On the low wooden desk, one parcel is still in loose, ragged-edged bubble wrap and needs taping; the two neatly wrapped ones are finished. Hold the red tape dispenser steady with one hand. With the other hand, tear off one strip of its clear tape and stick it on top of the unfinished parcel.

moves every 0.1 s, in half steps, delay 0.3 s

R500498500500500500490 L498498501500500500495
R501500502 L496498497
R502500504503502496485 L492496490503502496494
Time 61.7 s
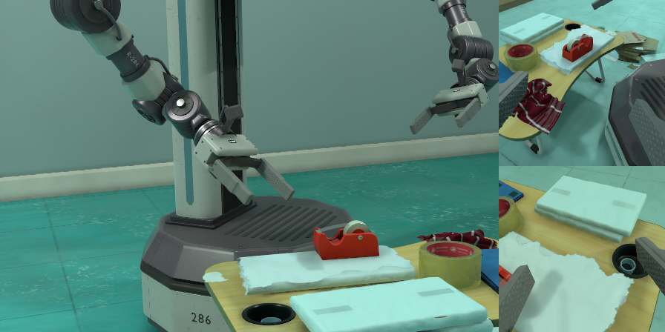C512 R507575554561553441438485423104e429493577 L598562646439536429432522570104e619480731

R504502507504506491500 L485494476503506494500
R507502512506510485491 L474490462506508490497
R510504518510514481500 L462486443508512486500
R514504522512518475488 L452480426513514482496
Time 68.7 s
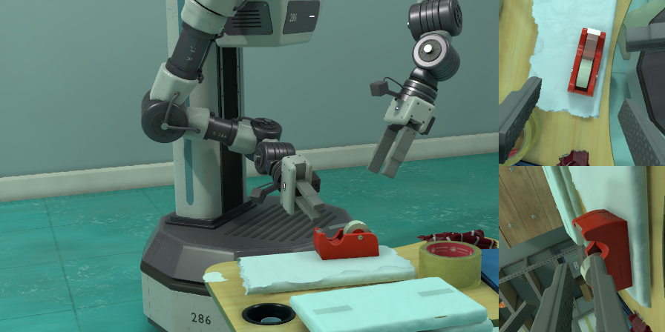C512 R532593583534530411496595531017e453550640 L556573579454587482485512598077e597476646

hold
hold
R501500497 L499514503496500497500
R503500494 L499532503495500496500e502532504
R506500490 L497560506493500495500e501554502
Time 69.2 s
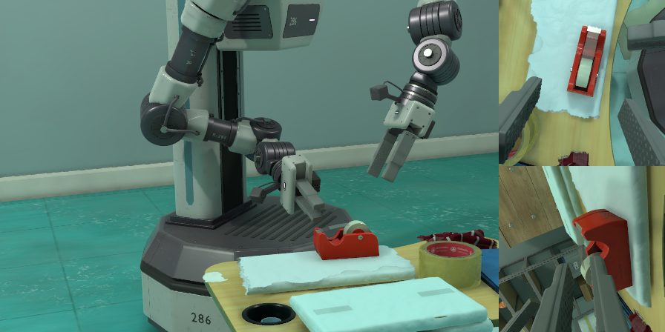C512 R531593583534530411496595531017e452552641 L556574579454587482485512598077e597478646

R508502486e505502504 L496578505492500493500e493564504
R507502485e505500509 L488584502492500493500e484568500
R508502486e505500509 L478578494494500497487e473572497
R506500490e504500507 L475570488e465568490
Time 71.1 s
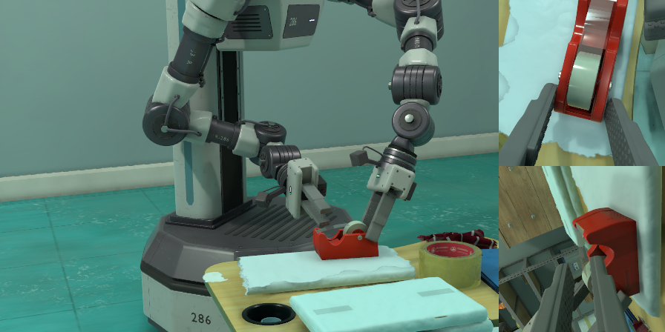C512 R534594578534530411496595530017e454552642 L550604576459588477486519597047e587503644

R509506479e510508485
R507504483500502500500e508508486
R506504485e508506489
R502502492500500500500
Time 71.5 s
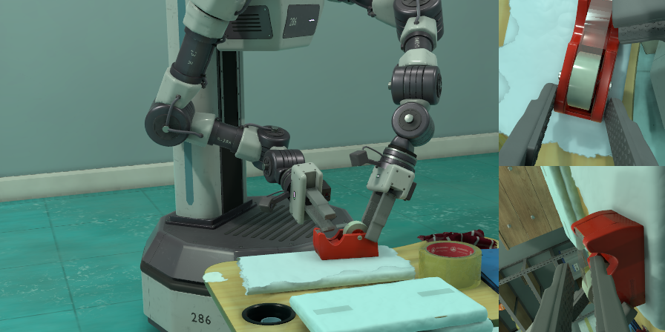C512 R536595574534530411496595530017e456553643 L550604576459588476486520597047e587503644

R500500496
hold
hold
R501498502500500500483
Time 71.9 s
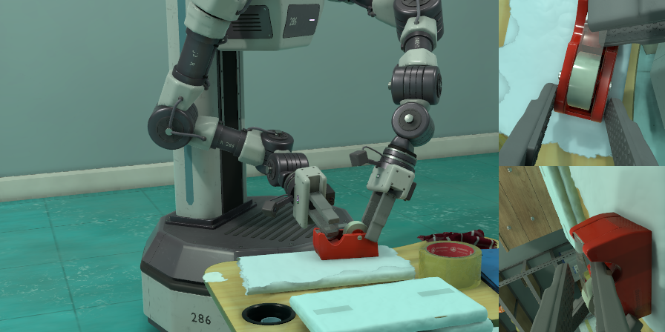C512 R537596571533530411496595530017e458554641 L550604576459588476486520597047e587503644

hold
hold
hold
hold
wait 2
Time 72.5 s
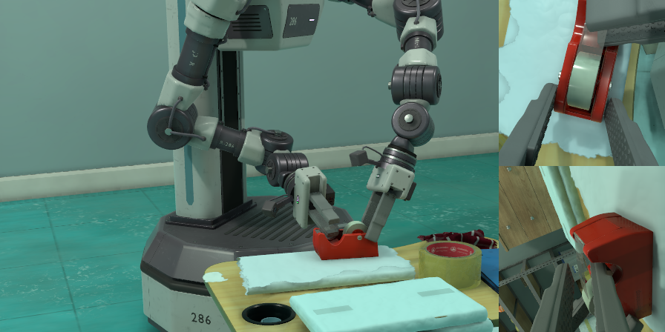C512 R537596571533530411496595531017e457554640 L550604576459588476486520597047e587503644

hold
hold
hold
hold
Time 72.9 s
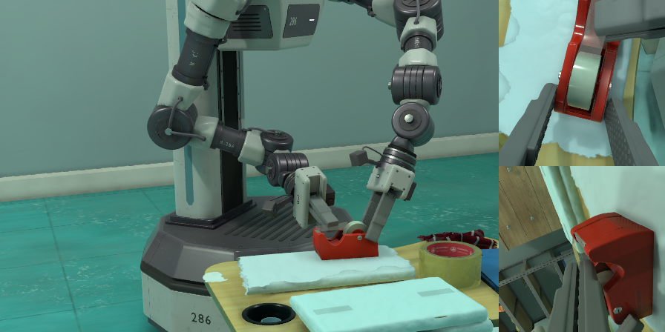C512 R537596571533530411496595531000e457554640 L550604576459588476486520597047e587503644

hold
hold
R498494501498500501500
R496488502496500500500
R494478501490500499500
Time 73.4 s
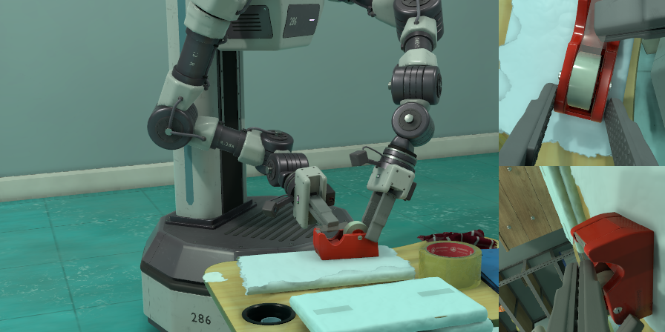C512 R537596570533530411496595530000e458554640 L550604576459588476486520597047e587503644

R491472500487500498500
R483474498490500499500
R473480497
R465488494500500500500
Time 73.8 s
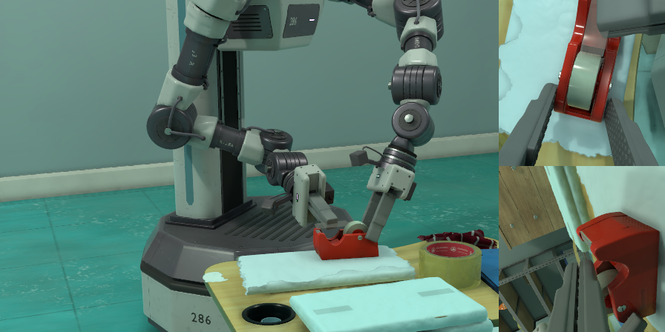C512 R537594571534527410496596528000e457554641 L550604576459588476486520597047e587503644

R458494494
R456500495503500501500
R454504495504502500500
R456508495506502499500
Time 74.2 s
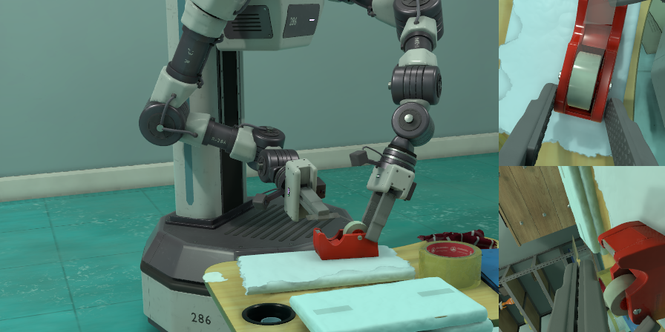C512 R532590570534524409496597524000e452552640 L550604576459588476486520597047e587503644

R459510495505500502500
R469518497508500502500
R481526499508500502500
R494534501508500502500
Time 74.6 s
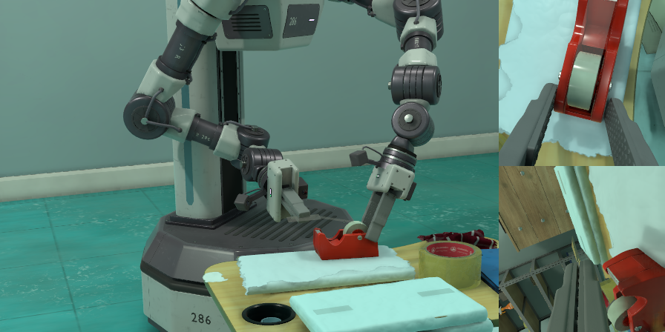C512 R523591569534527410497596527000e445548639 L550604576459588476486520597047e587503644

R496536502510500501500
R496534500509502500500
R493530499509502500500
R488520500508500502500
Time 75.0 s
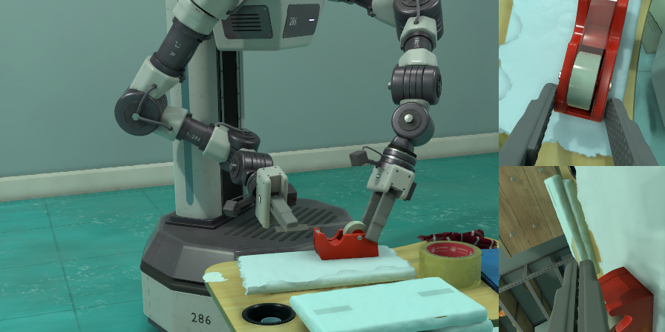C512 R519596568533532411495595532000e442546637 L550604576459588476486520597047e587503644

R484512500
R479508500505500502500
R479506500505500502500
R484504500504500500500
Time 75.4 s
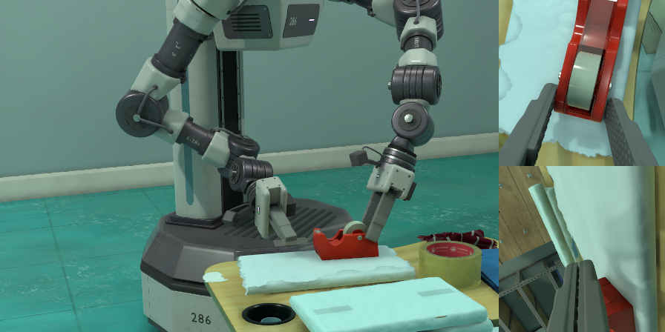C512 R518602568533537413495592538000e442547636 L550604576459588476486520597047e587503644

R468512495506506506500
hold
R498498501
hold
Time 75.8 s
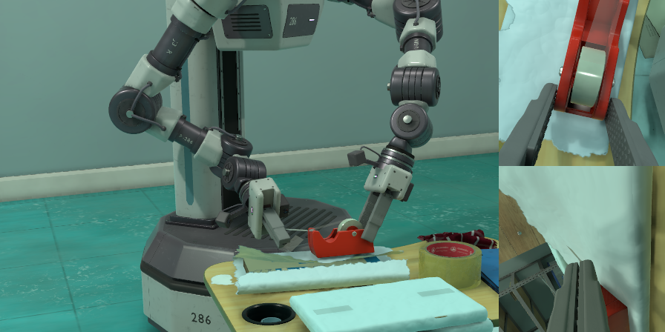C512 R515604568534540415494591541000e439545634 L548604576457587476486520597047e587504644

hold
hold
R497496499498496501500
R493496499497494504500
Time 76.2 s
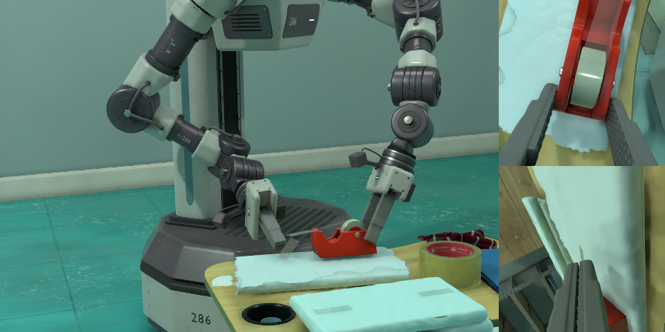C512 R513604568532542415494590542000e438544634 L549604576458588477486519597046e587504644

R485496497496488509500
R482496496494484515500
R482496492494480519500
R486496492493476520500
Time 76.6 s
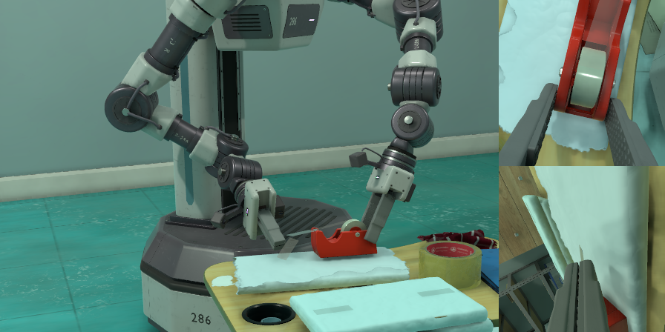C512 R512604567534542416492591541000e437543633 L549604576458588477486519597046e587504644

R490496490492474523500
R492496490492472523500
R497496490492474523500
R494498489492474523500
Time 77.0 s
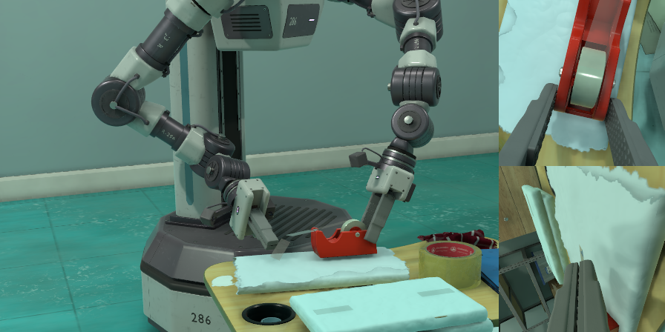C512 R509603566539542418479590537000e431539627 L549604576458588477486519597046e587504644

R496498489492474523500
R496496489491472525500
R497498490491472525500e485474440
R497498490493472524500
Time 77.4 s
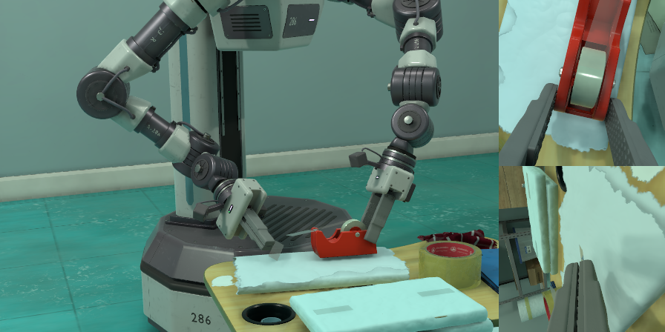C512 R508603564547545424456587524000e426534618 L549604576458588477486519597046e587504644

R500500491492474523500
R502500492492474523500
R505502493492474523500
R504500491492472523500
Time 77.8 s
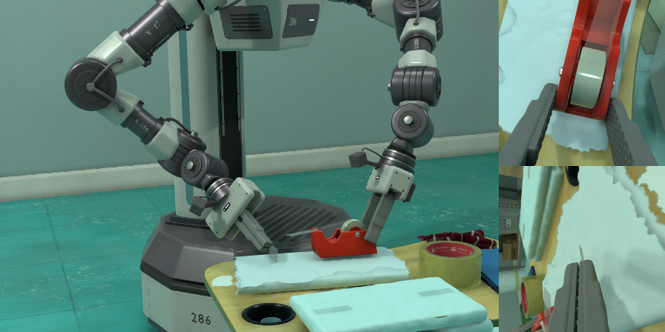C512 R507603561553550432438578509000e422529606 L549604576458588477486519597046e587504644

R502502492492472523500
R502502492493474524500
R502502492492476523500
R501500493493478520500
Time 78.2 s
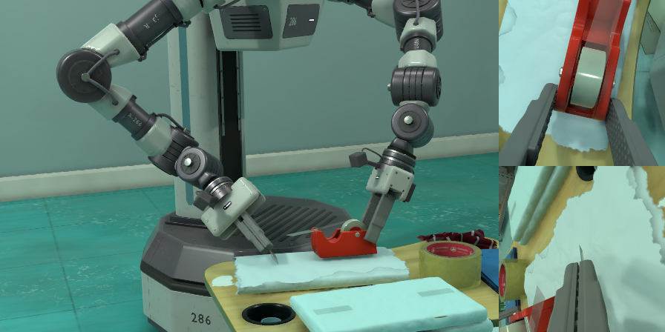C512 R508603560557555439426567492000e422524596 L549604576458588477486519597046e587504644

R500500496494482515500
R501500497497488511500
hold
R500498500
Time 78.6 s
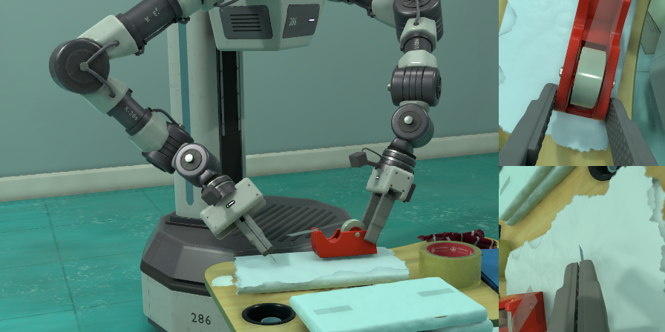C512 R508604558558560445420555476000e422519586 L549604576458588477486519597046e587504644

hold
hold
R500502500497500504500
R501504502496500509510
R502506504495500512503
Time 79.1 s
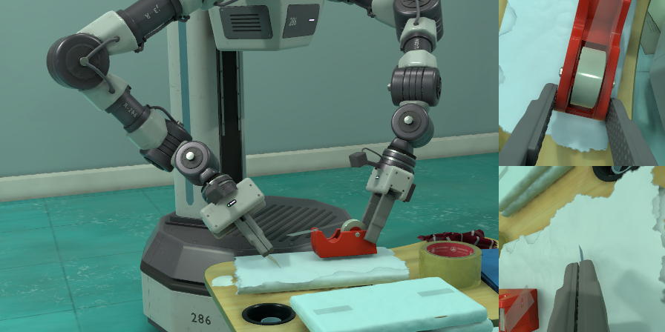C512 R508604557558563448419550470000e423518583 L549604576458588477486519597046e587504644

R502504504497500511508
R505500504
R505498504499500503500
R503498505
